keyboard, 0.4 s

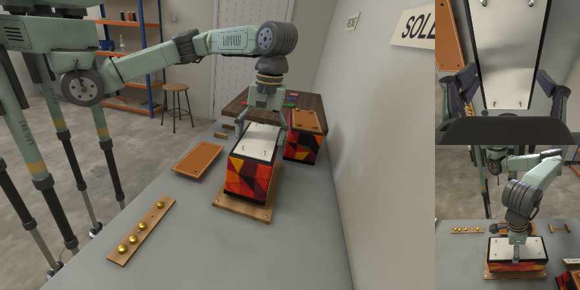R 132 258 509, 0 100 0, 93 0 -36, 102. Base. Camera 1209, 3 49 87, 100 -6 0

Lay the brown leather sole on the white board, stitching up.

> a40 r26 w19 z18
